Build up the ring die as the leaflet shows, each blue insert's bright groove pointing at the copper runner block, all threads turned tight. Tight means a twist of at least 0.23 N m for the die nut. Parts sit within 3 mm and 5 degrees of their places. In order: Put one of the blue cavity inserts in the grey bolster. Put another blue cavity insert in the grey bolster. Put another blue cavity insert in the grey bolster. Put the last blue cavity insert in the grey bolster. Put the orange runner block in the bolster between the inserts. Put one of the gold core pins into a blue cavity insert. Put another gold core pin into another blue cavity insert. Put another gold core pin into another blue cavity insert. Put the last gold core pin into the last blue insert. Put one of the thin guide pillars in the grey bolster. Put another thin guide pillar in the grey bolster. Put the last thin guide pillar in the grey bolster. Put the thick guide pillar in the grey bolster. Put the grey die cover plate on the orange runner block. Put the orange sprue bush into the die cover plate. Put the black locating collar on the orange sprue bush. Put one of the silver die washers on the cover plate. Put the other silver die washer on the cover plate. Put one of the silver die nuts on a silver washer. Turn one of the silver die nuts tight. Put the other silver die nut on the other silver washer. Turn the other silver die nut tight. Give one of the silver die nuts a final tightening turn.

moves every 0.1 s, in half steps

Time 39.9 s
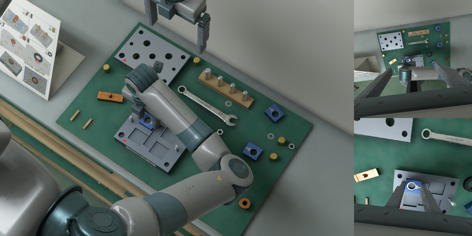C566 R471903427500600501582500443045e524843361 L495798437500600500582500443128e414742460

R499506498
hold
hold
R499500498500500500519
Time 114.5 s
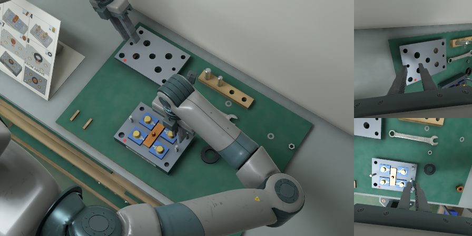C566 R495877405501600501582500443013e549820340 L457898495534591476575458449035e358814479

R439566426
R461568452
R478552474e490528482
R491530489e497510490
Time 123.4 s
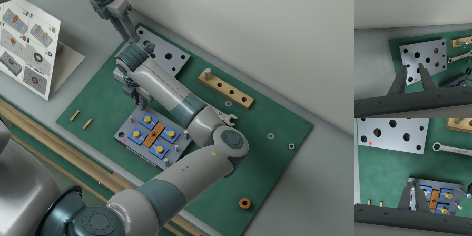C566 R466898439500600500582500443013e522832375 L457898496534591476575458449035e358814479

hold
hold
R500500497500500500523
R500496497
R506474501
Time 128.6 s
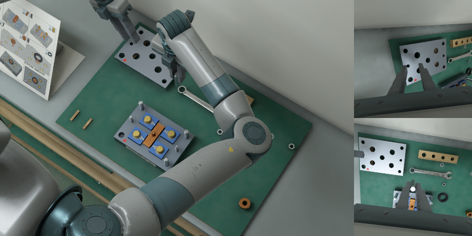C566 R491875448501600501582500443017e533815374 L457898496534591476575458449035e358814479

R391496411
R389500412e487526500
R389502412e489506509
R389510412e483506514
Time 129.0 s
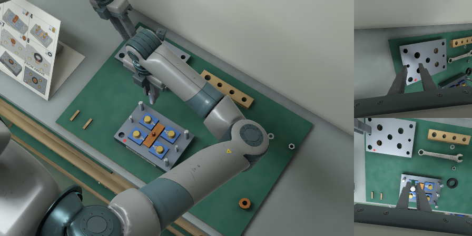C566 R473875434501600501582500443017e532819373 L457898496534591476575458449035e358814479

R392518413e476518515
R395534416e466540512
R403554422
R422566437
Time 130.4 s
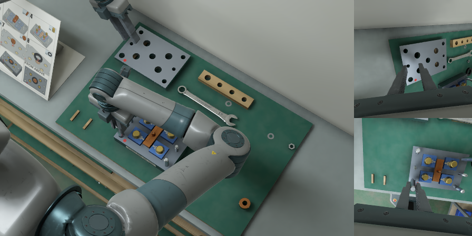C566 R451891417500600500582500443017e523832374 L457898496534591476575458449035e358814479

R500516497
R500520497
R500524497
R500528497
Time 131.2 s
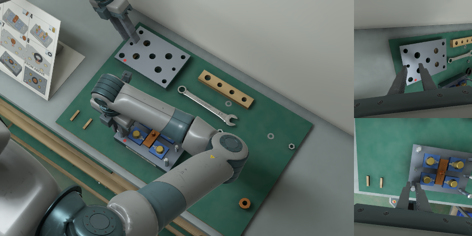C566 R451899417500600500582500443017e522835372 L457898496534591476575458449035e358814479

hold
R500500497500500500540
R500496500501500502540
R510478512501500502540
R523458531504500505521
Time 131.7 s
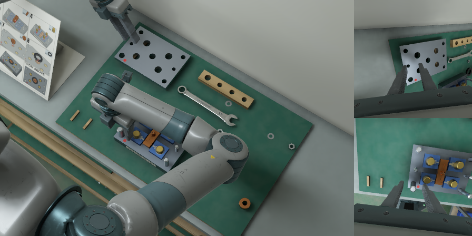C566 R451898418500600500582500443057e523835372 L457898496534591476575458449035e358814479

R544450563508500509500e533456502
R560456588510500515500
R572468607514500520500
R578480614516500523500
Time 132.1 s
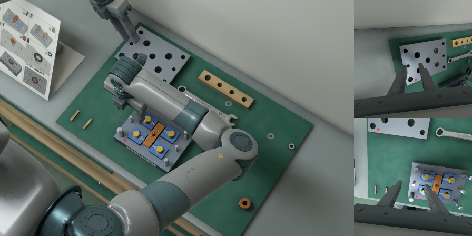C566 R460891431493600505582509443068e528828371 L457898496534591476575458449035e358814479

R578488617517500524500
R579494619519500526500
R578498620520500525500
R579504619520502525500e500498503
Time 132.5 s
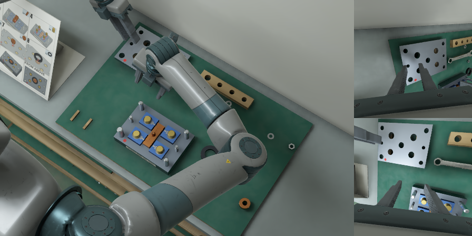C566 R473889451478596514579526445068e532827368 L457898496534591476575458449035e358814479

R578516617518502522500
R574526610516502520500
R557540585511500514500
R540546555509500508500
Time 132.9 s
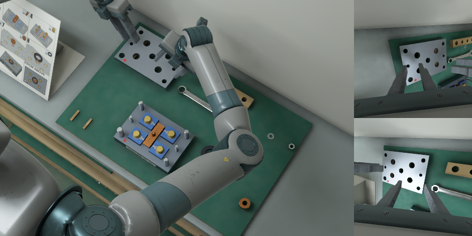C566 R486893470466592522575540447068e529827371 L457898496534591476575458449035e358814479

R520536528
hold
hold
hold
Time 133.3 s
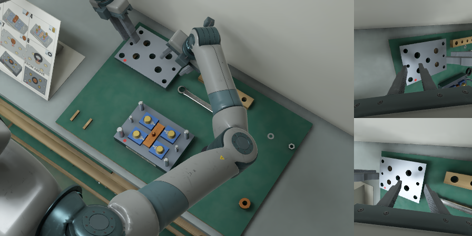C566 R489898473465591524574543448068e526829373 L457898496534591476575458449035e358814479

hold
hold
L500498497500500500533
hold
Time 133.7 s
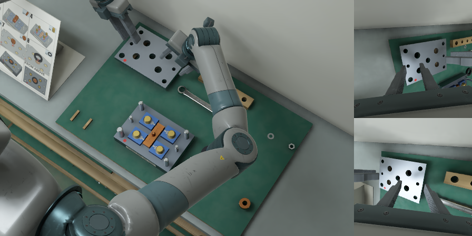C566 R489898473465591524574542448068e526829373 L457898496534591476575458449041e358814479

hold
hold
R500506497 L500504497
R500518497 L499518498
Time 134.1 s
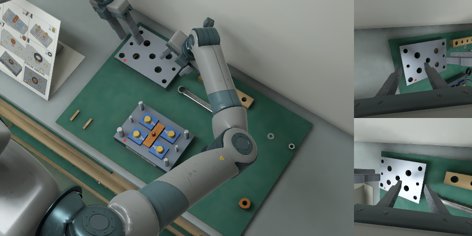C566 R489899473465591525574542448068e526829373 L457899496534591476575458449068e358814479

R500530497 L499530498
R500536497 L499536498
R499534498 L502534496
R494528499 L503528495
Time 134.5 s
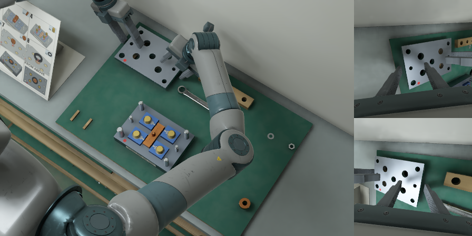C566 R489905474465591524574542448068e524832373 L457905496534591476575458449068e359818478

R491520502 L506520492
R488512505 L510510490
R491504505 L510504490
R494500502
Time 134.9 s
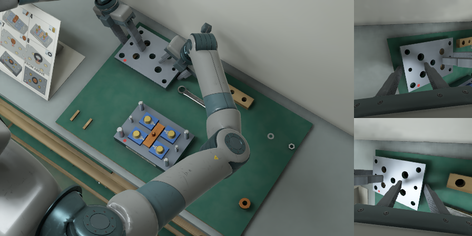C566 R487907475465591524574542448068e522833374 L458907494534591476575458449068e361819477

hold
hold
hold
R491498502 L508496494
R485498507 L514496489
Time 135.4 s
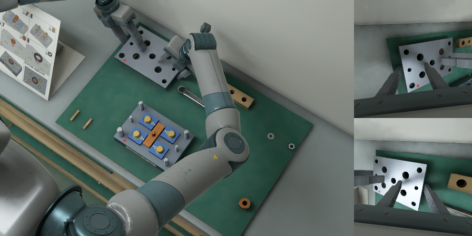C566 R487907475465591525574542448068e522833374 L459907494534591476575458449068e361819477

R479498509 L520498484
R479498512 L522498482
R475496513 L525496480
R473492514 L528492480
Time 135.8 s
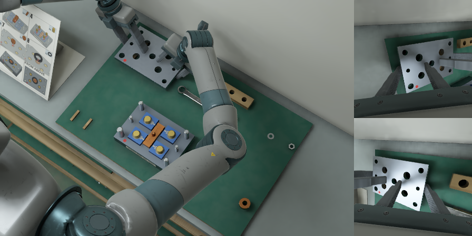C566 R486907476467592523575540448070e520833376 L459907493532592477576460448070e363819477

R473482514 L528480480
R475464513e499488511 L526464478
R475436513e509476511 L525436480
R473404512 L525406477
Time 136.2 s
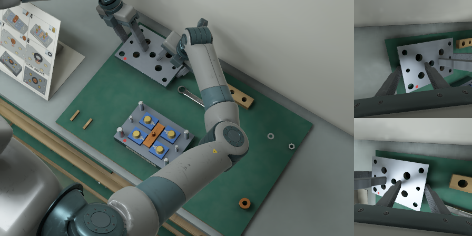C566 R486906476468592522575538447071e521831377 L460906494531592477576461448071e362817478

R473382502 L525384467
R475376485 L526378453498502491500
R477392459 L527394426e493458514
R478416432 L530418401
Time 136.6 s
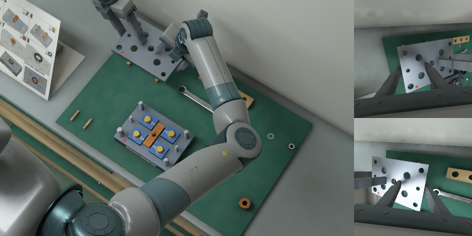C566 R486888471469592522576538447071e528825374 L460888489531592478577462448071e358809481

R480444413 L530446379
R480462400 L531464368
R480472397e549508418 L530472364
R479478396 L529478362
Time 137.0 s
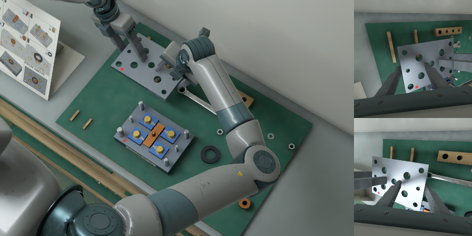C566 R487885455469592523575538447071e538825360 L461885473531593479577462448071e355807481

R478480394 L529480362
R479482396 L529482362
R479482396 L529480362
R479482396 L529482362
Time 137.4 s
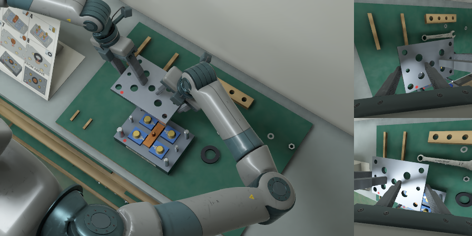C566 R487885433469592522575538447071e546826344 L461885451531593479577463448071e357809481

R479482396506498508507 L528482361494502492507
R477484397 L528484363
R478490404 L527488369
R478496417 L526496383
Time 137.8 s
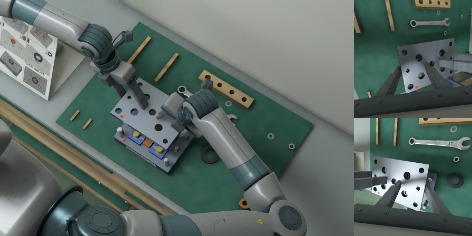C566 R488885414469592522575538446071e550825327 L462885432530593479577463448071e363812479

R476506445 L525504410
R474512472 L522512438
L521506462
R472496507 L521496475494502489500
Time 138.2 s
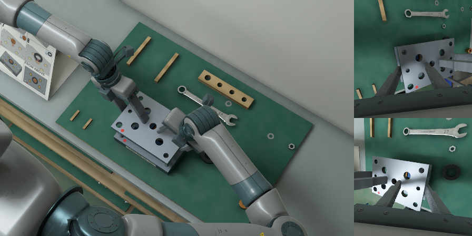C566 R488889407469592522575538446071e551826318 L463889425530593479577463448071e366817477

R472488513
hold
L521480478
hold
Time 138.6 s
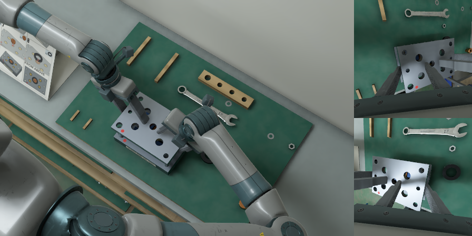C566 R488889407469592522575538446071e551826318 L463890425530593479577463448071e366818477

hold
R472488513 L519486479
R470494514 L519490479
R470496511 L519492479
R472496513 L519492479
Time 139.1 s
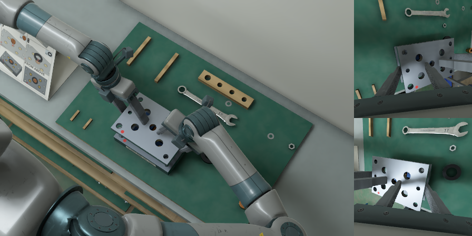C566 R488891407469592522575538446071e551827318 L462891425530593479577463448071e366818477

R472496513 L522494479e506506498
R473498514 L522496479e506506498
R473500514 L520498481
R473502514 L520500481
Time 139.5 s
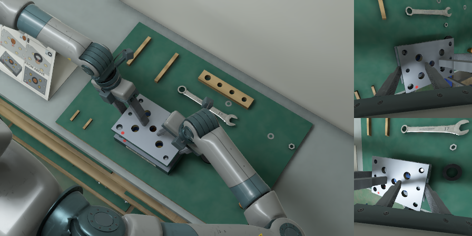C566 R488893407469592522575538446071e550828318 L462893425531593479577463448071e366819477

R473504514 L519504479
R473506514e495510507 L520506481
R473508514e494510508 L522508479
R473510514 L522508479
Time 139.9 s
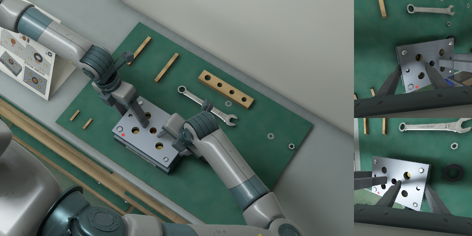C566 R488897407469592522575538447071e550829317 L462897425531593479577463448071e366821476

R473510514506498508500 L522506479
R472508513 L522504479
R473504514 L520502481
R473500514 L520500481
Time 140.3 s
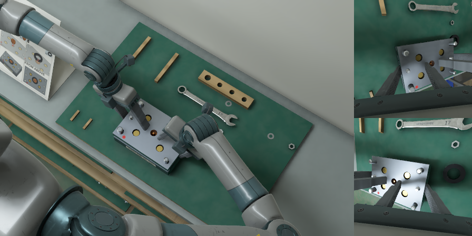C566 R488901407469592522575538446071e549831317 L462901425531593479577463448071e366823475

hold
hold
hold
R482496507 L510492487
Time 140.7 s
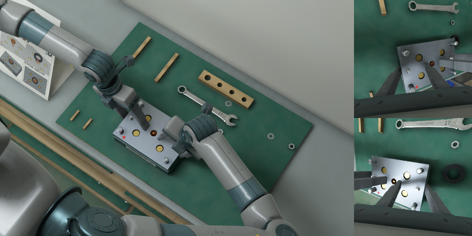C566 R488901407469593522576538446071e549831317 L462901425531593479577463447071e366823475

R493496501 L501492494
R505496493 L488492502
R513494487 L481490508
R516486484 L478484511
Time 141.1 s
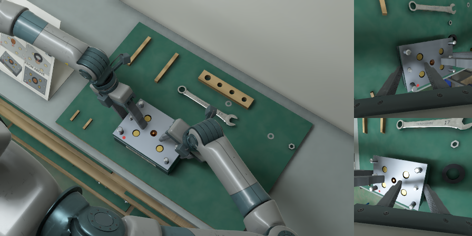C566 R490900406465591524574542448068e549830314 L460900425534591476575459448068e362823475

R517472486 L479470512
R518444488 L480446511
R523428484 L475424513
R542444466499500498500 L449428526503500503500
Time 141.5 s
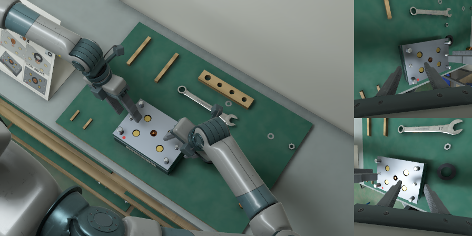C566 R493892403465591524574542448068e552826310 L457891428534591476575458448068e358819477

R565478447496500495500 L419442543505500509500
R587506429491500489500 L394456556510500518500
R597518420488500482500 L380460565517500527500e441428517
R604524415483500473500e512458451 L372460568524500535500e456424516
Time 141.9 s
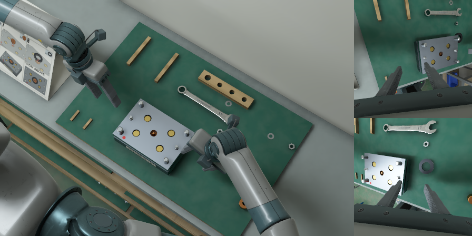C566 R505892393470593521576536447068e554819300 L443884436527594481578467446068e346809480

R608524414479500468500 L371462570525500539500e465426514
R608524414478500467500 L371460570525500539500
R608522414478500467500 L374462567522500536500
R607522412479500468500 L392464558517500527500
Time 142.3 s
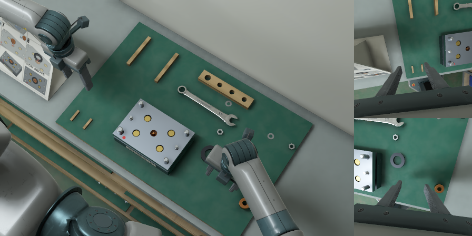C566 R524897379487599509581516444068e556812293 L422878448507600495582492444068e339797482

R602520416481500474500 L416472543
R585516430488500482500 L448484525505500509500
R563512448 L473492512
R537506470
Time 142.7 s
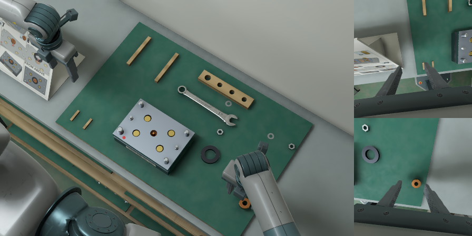C566 R539900366499600501582501443068e556809285 L411874454500600500582500443068e332793481

hold
R505500493
hold
hold
hold
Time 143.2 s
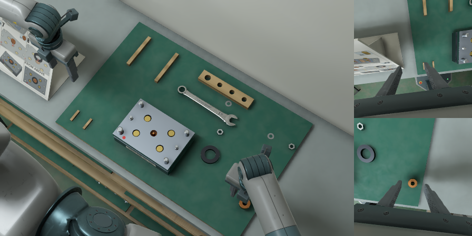C566 R541900365500600501582501443068e555808284 L411874454499600500582501443068e332793481

hold
hold
L498500501
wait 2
L497498500
hold
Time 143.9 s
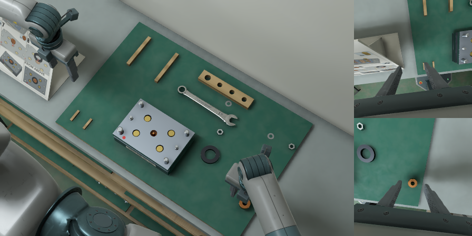C566 R541900364500600501582500443068e555808284 L411875455499600500582501443068e332793481

hold
R497516500500500500482
R497534500
R496546498
R497542500
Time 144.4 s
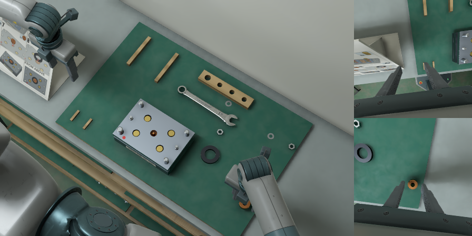C566 R541905364500600500582501443050e555810285 L411875455499600500582501443068e332793481

R499528498
hold
hold
hold
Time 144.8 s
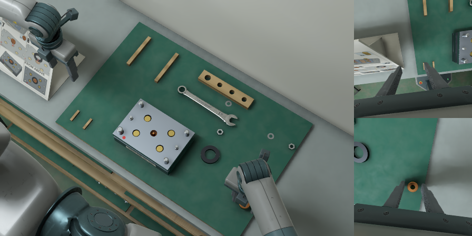C566 R541909364500600501582501443050e554812285 L411875455499600500582501443068e332793481

R497498500500500500471
hold
hold
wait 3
R499494498
